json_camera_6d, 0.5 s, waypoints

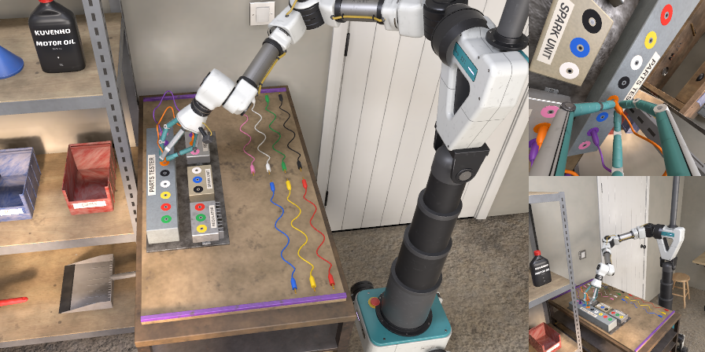R -293 -56 1673, -57 63 53, -81 -31 -49, 8, tips 0 -10 197, 8 7 198, -9 7 198. Base. Camera 1229, 2 -72 -70
{"arm": {"position": [-0.293, -0.056, 1.673], "rotation": [0.143, 0.714, -0.685, -0.811, -0.311, -0.495], "gripper": 0.008, "thumb": [0.000, -0.010, 0.197], "index": [0.008, 0.007, 0.198], "middle": [-0.009, 0.007, 0.198]}, "base": [0.000, 0.000, 0.000]}

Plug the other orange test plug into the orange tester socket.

{"arm": {"position": [-0.291, -0.045, 1.687], "rotation": [0.144, 0.714, -0.685, -0.813, -0.309, -0.493], "gripper": 0.020, "thumb": [0.000, 0.000, 0.194], "index": [-0.025, -0.006, 0.182], "middle": [0.023, -0.005, 0.183]}, "base": [0.000, 0.000, 0.000]}
